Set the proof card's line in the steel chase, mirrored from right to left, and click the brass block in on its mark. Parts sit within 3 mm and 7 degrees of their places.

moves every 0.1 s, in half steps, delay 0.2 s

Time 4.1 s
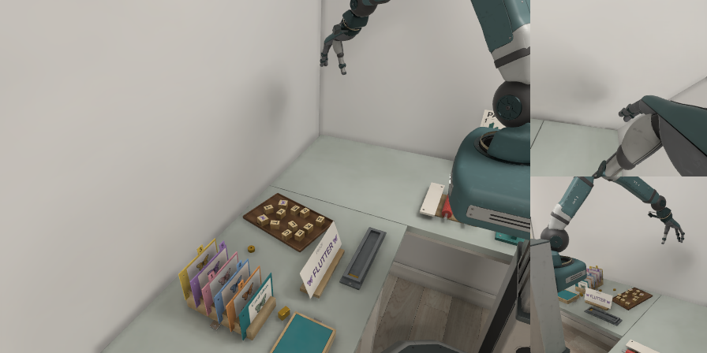C532 R551591559499600500457500590096t515488623i521606624m504604625e602501463

Rm502460457
Ri498500500m502483470
hold
Rm500499494
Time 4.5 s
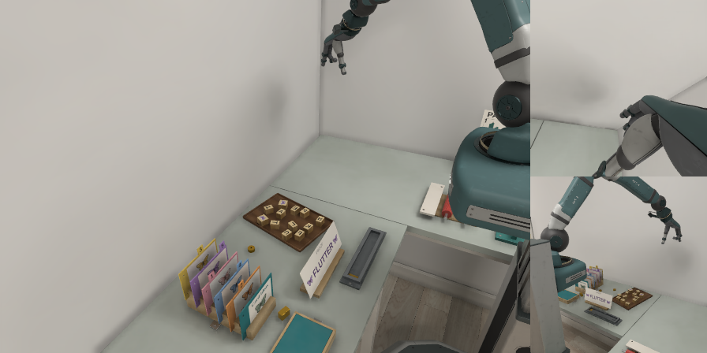C532 R551591559499600500457500590072t515488623i516604624m505545585e602501463

Rm500500495
E490508
E466527
E437550
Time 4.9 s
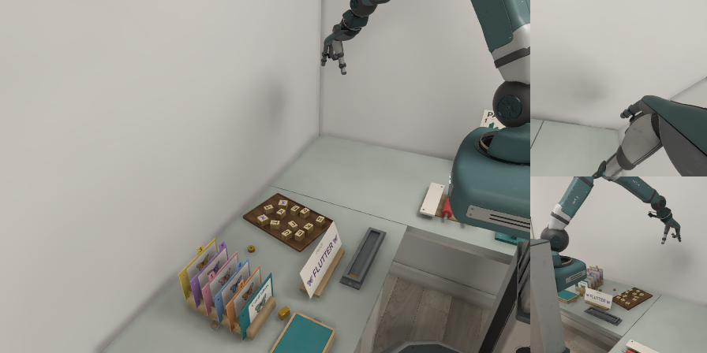C532 R551591559499600500457500590072t515488623i516605624m506543576e602501463

E418565
E420563
E444544
hold
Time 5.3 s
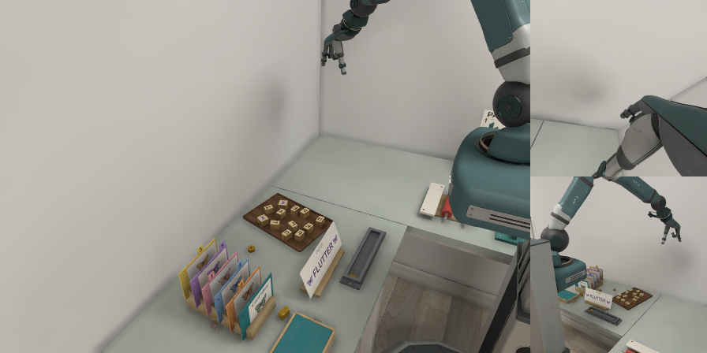C532 R551591559499600500457500590072t515488623i516606624m506544574e602501463

hold
hold
hold
hold
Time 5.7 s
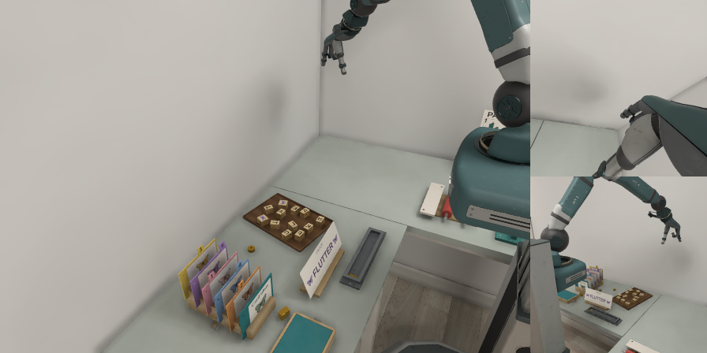C532 R551591559499600500457500590072t515488623i516606624m506544574e602501463

hold
R492510491496502501500t500504501i500496501
R484524479490502501500t500512501i500489501
R473542465490504504500t500512501i500487501
R464558449494506508500t500513500i500487500
R458576427511508525500t500512500i500487500
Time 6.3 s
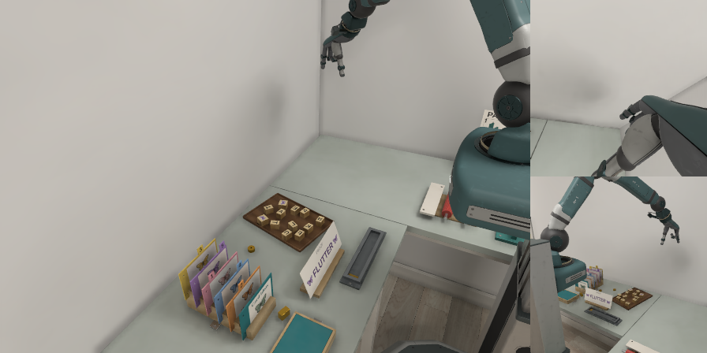C532 R549595556499600496458504591059t515496624i516597625m506544574e601502463

R456586410532508541500t500513500i500487500
R460590402541506552500t500513500i500488500
R464592403538504554500t500503500i500498500
R468598411522502545500t500501500i500497500
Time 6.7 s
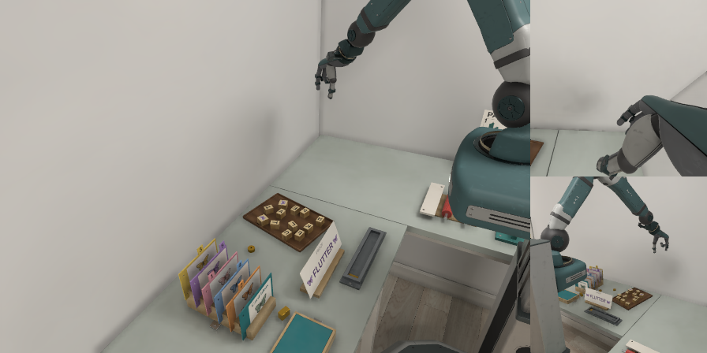C532 R540611540478597509464483592036t515511624i516580625m506544574e597502460

R469606418504500534500t500502500i500498500
R472614431486500518500
R475620442472500501500t500500499i499500500
R475620460449502476500t500504500i500496500m500500499
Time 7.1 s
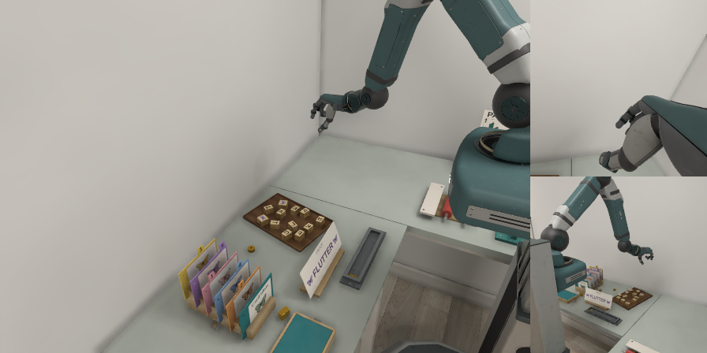C532 R533629525453586521473463589030t515515624i516576625m506544574e586512468

R477618475432502454500t500503500i500499500m499500500
R482604486426502442500i500497500m500500499
R485594495428502438500i500501500m500500501
R490594501434502441500
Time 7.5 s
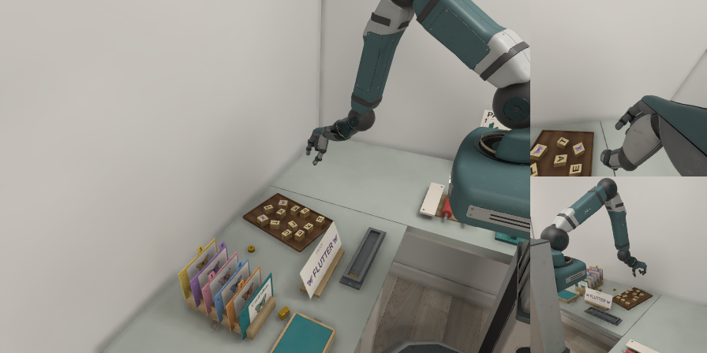C532 R529658514470594485472507596025t515519624i515574625m506543574e575526474

R493602501443502449500
R497594500464500466500
R499574499482500484500
R501548499
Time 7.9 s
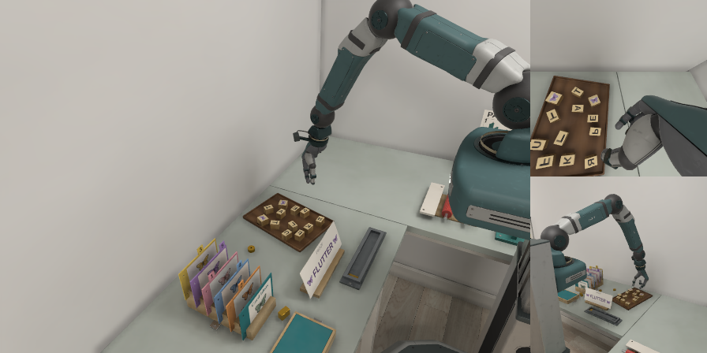C532 R527679512505583444486556582025t515519624i515575625m506543575e567550481

R500526500500500500500
R499510501
hold
hold
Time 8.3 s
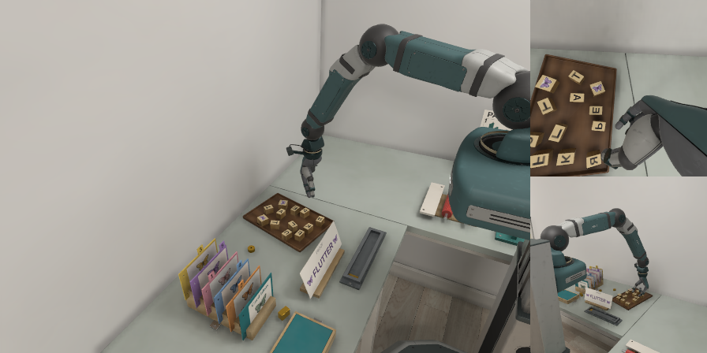C532 R528688512509580440489560579025t515519624i515575625m506543575e566558482

hold
hold
R497486500501500501500
R490474498505500506500
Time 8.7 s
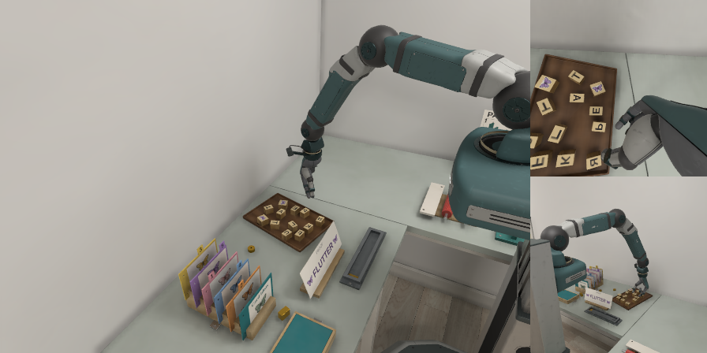C532 R527688512509580440488560579025t515519624i515575625m506543575e566558482

R469472493519500518500
R447480489532500533500
R422496482542500546500
R408514475544500555500
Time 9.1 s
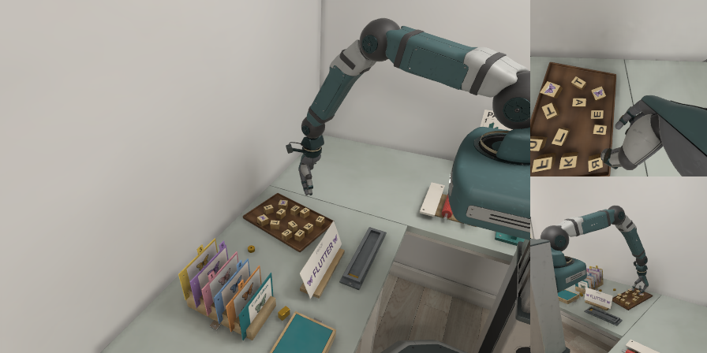C532 R523683511501585448483551584025t515519624i515575625m506543575e565550479

R408526473538498554500
R415530472530498548500
R432528475522498539500
R450524480517498533500
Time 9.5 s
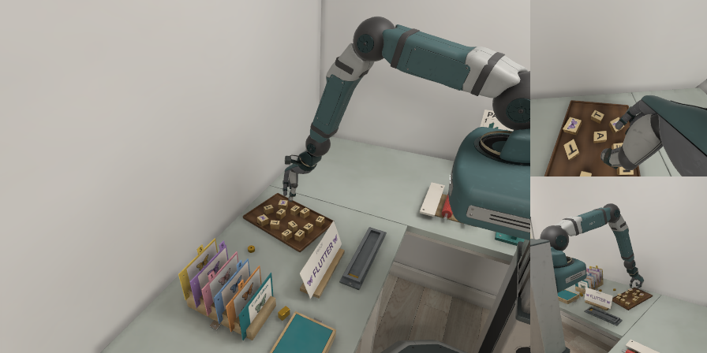C532 R503687508469591474470517594025t515519624i515575625m506543575e558556473

R472518487510500520500
R489514494504500510500
R496506498
hold
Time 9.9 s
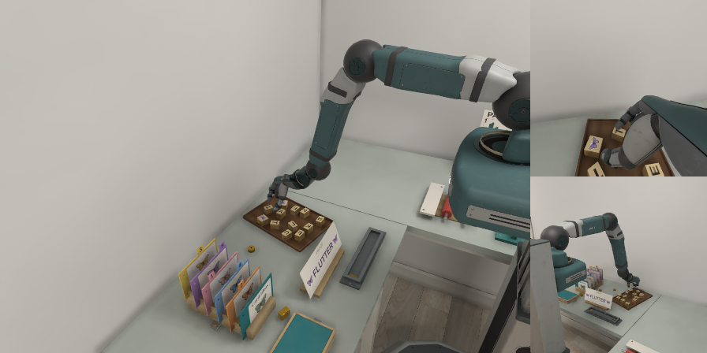C532 R494691504452586482467501594025t515519624i515575625m506543575e554564471

hold
hold
hold
R489504497503492494500
R478508493506484489500
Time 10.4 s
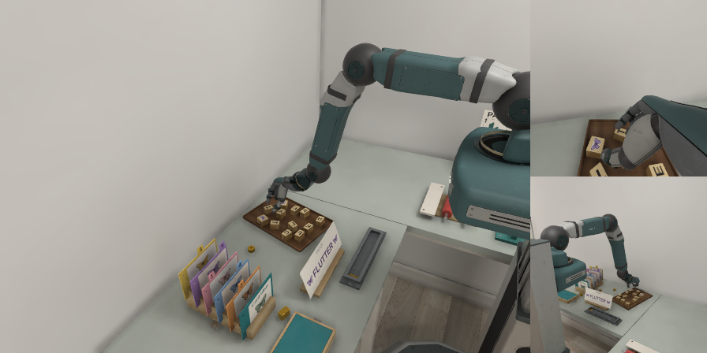C532 R493691504451586483467500594025t515519624i515575625m506543575e554565470

R468518488508478482500
R465524488509474481500
R472530490509478483500
R483532493505486490500
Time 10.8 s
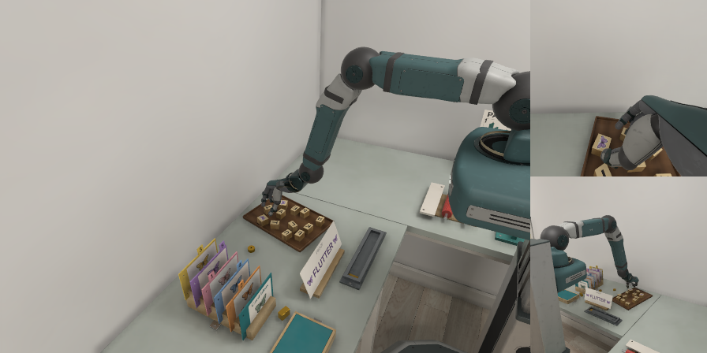C532 R488695502464591482453499588025t515519624i515575625m506543575e553568468

R492530497503494494500
R496524498
R499518499500500500500
R500510500500500500500
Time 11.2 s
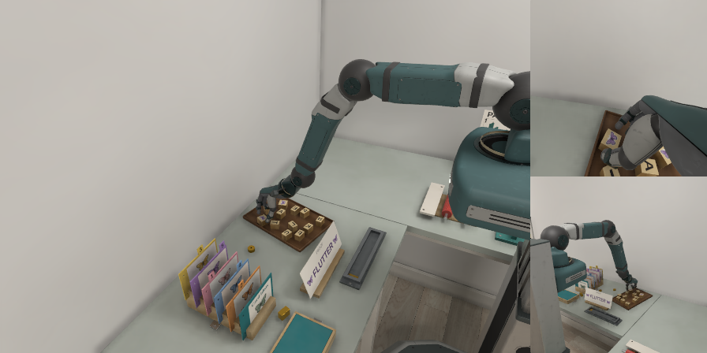C532 R486701501470594482447500585025t515519624i515575625m506543575e552574467

hold
hold
hold
Rt500510500i500489500
Rt500503500i500497500m500500499
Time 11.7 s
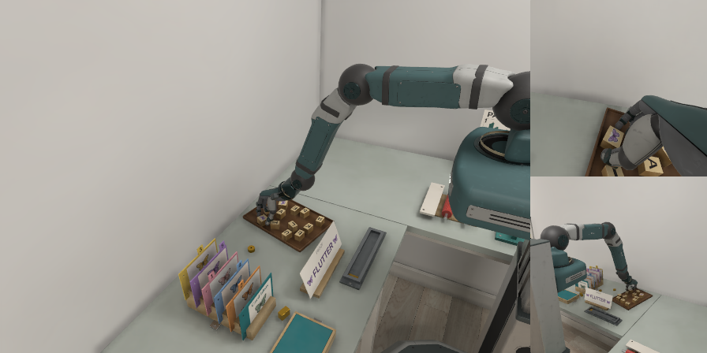C532 R486703501470594482447500585025t515519624i515575625m506543575e552576467

Rt500503500i500497500
Rt500504500i500495500
Rt500504500i500495500
Rt500504500i500496500
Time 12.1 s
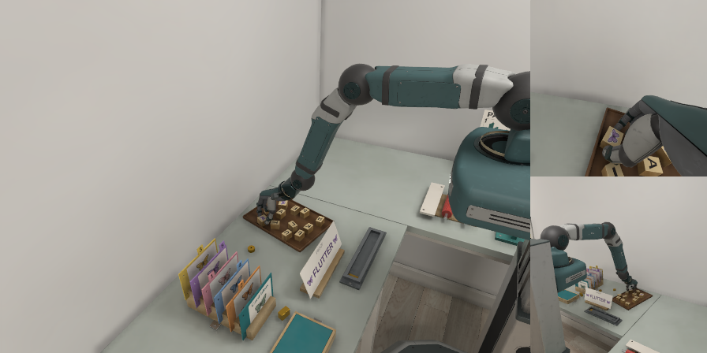C532 R486703501470594482447500585018t515524624i516570625m506543574e552576467

Rt500503499i500496499
Rt500507498i500492498m500500498
Rt500510498i501489497m500500497
Rt501510498m500500497
R501492501t501511497i502489497m500500497
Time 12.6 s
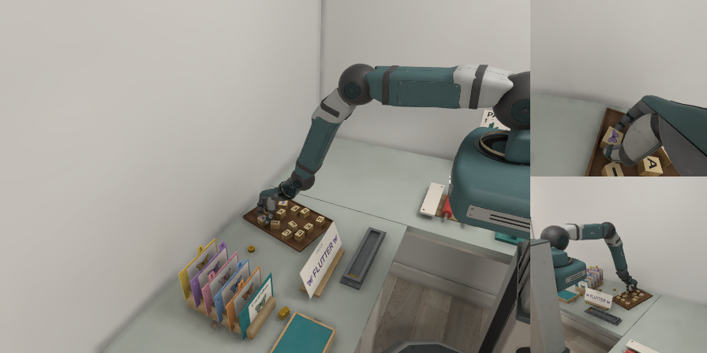C532 R486703501470594482447500585014t515526624i515567626m506543573e552576467

R503476500m500500497
R518458502497506503500m500500497
R542444505494514505500
R575446505494524514500t501511498m500500497
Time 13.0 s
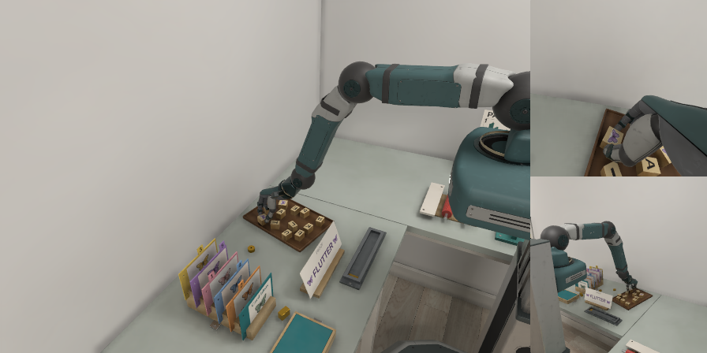C532 R486701501470594482447500585013t515526624i516566625m506544569e552573467

R609460501494534527500
R630480498490540528500m500500497
R639494496483544520500
R636504490473544509500
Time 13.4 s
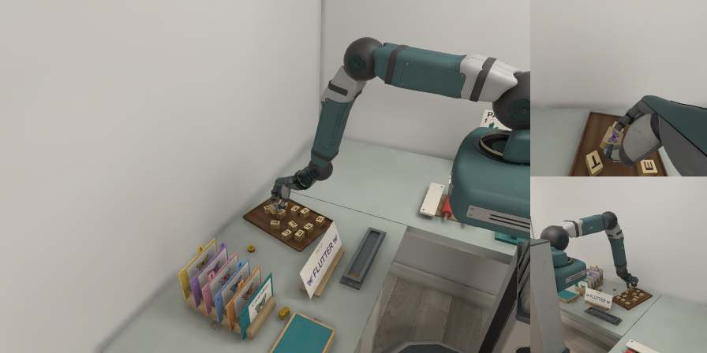C532 R504689502454587485466498594014t515526624i516566625m506544565e557559473

R635512486462546499500m500501499
R631516481452548489500
R632524476442552477500
R619530474445550475500
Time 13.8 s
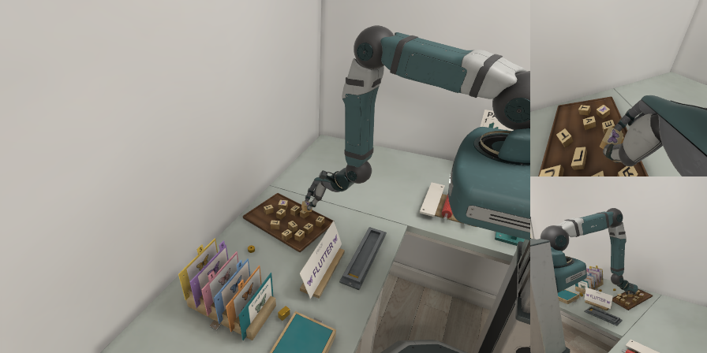C532 R532690500445582483498519598014t515526624i516566625m506544564e565555481

R600536474457542479500
R575538478472532487500
R546538485486520494500
R524532494494510497500
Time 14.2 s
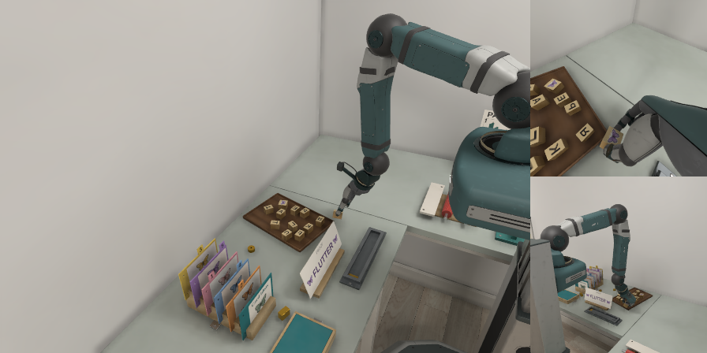C532 R555696493449581472533548581014t515526624i516566625m506545563e572554486

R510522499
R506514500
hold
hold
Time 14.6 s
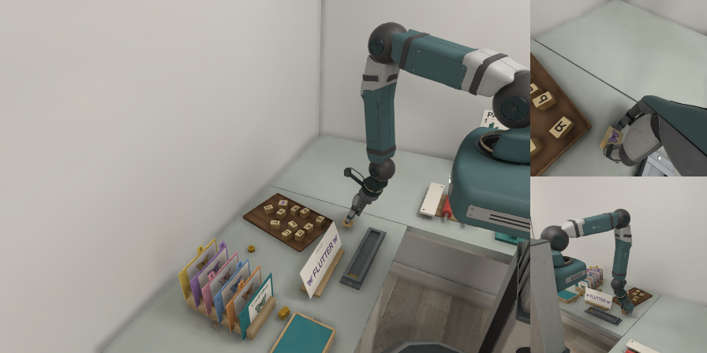C532 R559702492448581472539551576014t515526624i516566625m506545563e573558488

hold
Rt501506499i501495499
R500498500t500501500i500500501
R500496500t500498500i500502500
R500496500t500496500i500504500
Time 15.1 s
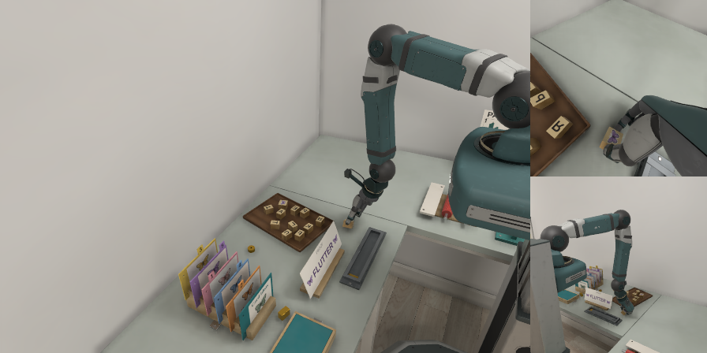C532 R559703492448581472539551576015t515526624i516567626m506545563e573558488

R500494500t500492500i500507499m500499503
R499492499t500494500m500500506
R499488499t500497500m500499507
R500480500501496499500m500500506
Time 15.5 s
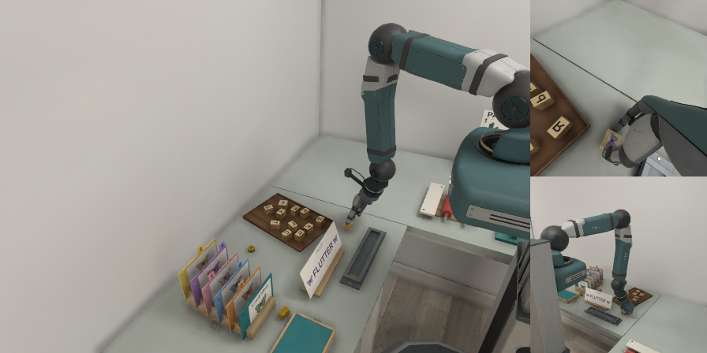C532 R559702492448581472539551576023t515520625i516573625m506544565e573557488

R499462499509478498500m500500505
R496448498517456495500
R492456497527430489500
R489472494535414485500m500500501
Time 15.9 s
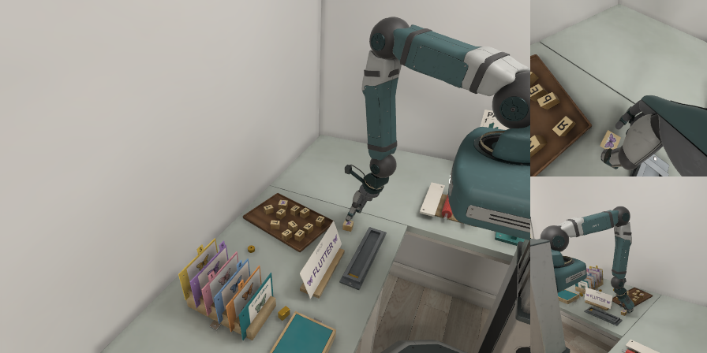C532 R559696492452583471531547582026t515519625i516575625m506544573e574550487

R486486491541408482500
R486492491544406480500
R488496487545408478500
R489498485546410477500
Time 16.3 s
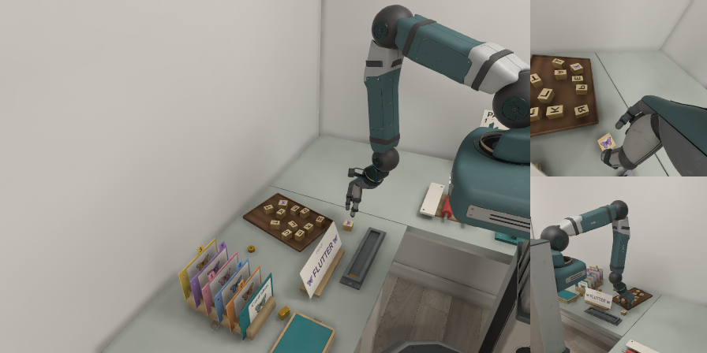C532 R558690491481595473478522595026t515519625i516575625m506544574e572547484

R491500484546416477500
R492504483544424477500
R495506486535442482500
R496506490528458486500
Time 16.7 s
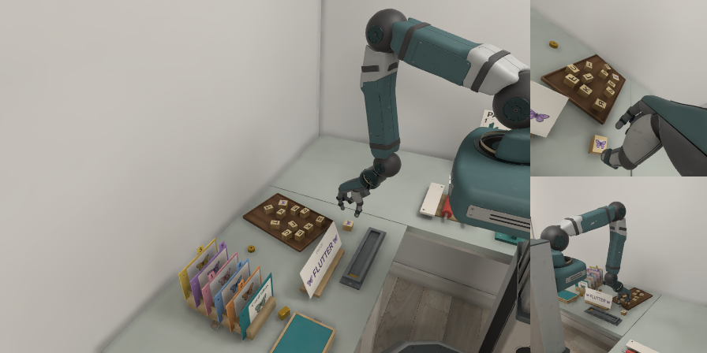C532 R558690489507600504426502567026t515519625i516575625m506544574e567550481

R497508494517474492500
R497508497509486495500
hold
R501502499
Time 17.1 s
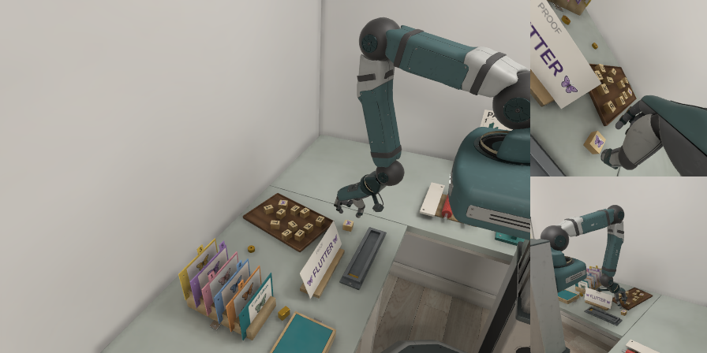C532 R557692488512596524410500545026t515519625i516575625m506544574e565554480

hold
hold
hold
R501514504503498500500t500501500i499499500
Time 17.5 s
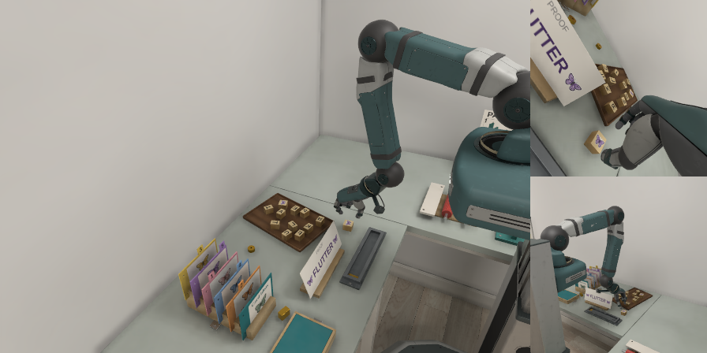C532 R557692488512596524410500543026t515519625i516575625m506544574e565554480

R503528506504498499500
R503536506i500499500
R501538504501498499500
R501534501
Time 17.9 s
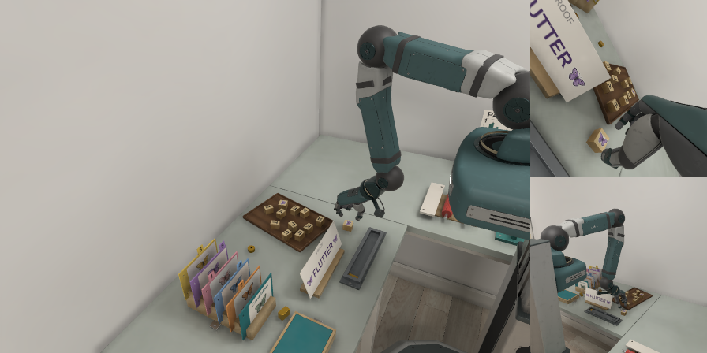C532 R557697489512596526409500542025t515519625i515574625m506544574e565559481

R503526500
R500518500
R500512500
hold
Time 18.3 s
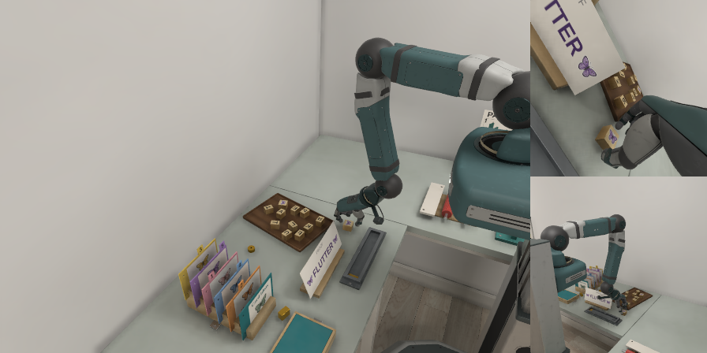C532 R558702489513595527409500542024t515519625i515574625m506544574e564565482

hold
R500500500
hold
Rt500505500i500495500
Ri500490500
Rt500505500i500496500
Rt500505500i500495500
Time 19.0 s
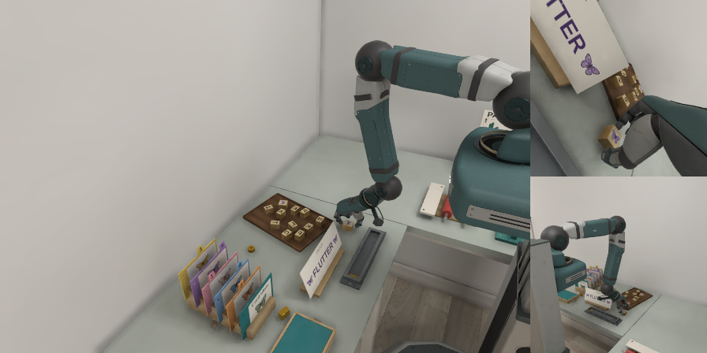C532 R558704489513595527409500542023t515520625i515573625m506544574e564566482

Rt500505500
Rt500501500i500498500
Rt500505499i500495499m500500499
Rt501509497i501491497m500500497
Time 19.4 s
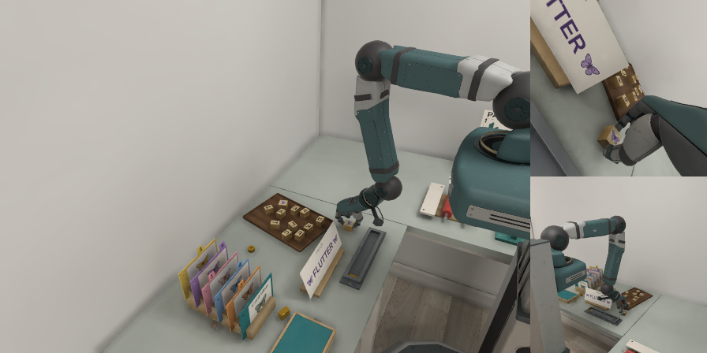C532 R558703489513596527409500542015t515525625i515568626m506544574e564566482

R500498500t501510497i502490497
R501486499t501511497i502489497m500500497
R503468497m500500497
R513450491494504497500m500500497
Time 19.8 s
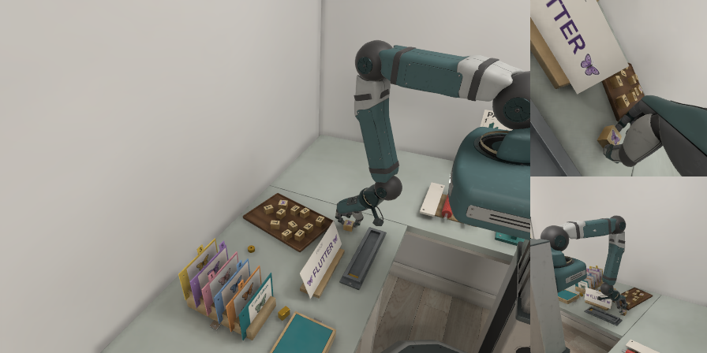C532 R558703489513596527409500542014t515526624i516566625m506544571e564566482

R529440482488508492500m500500497
R551452467478512488500
R565472455474516483500m500500497
R560490459475516485500
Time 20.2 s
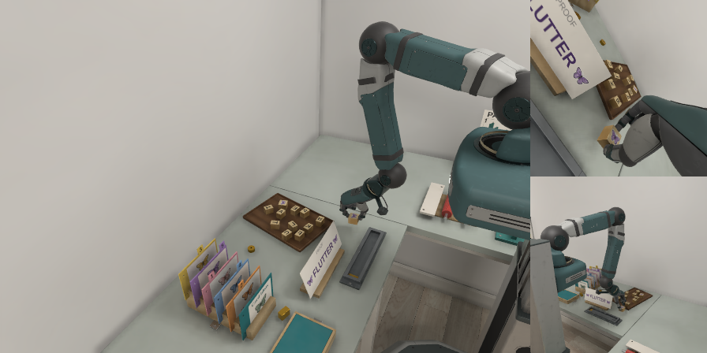C532 R564692485518597518412508546014t515526624i516566625m506544567e567552481

R547502468481512488500m500500497
R528508480488508492500
R513508491
R504506499497500497500m500501499
